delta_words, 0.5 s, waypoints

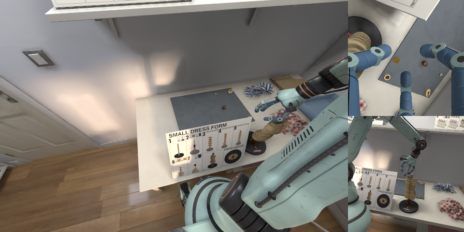R 432 455 334, -38 92 6, -31 -19 93, 46, tips 0 -31 146, 27 15 146, -27 15 146. Base. Camera 725, 0 82 57, 100 0 0

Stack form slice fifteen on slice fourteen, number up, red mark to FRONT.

R right 15 down 61 away 125 tipaway 1 cw 31 tipleft 1 open 1t500499500i501500501m499501501 B500500500
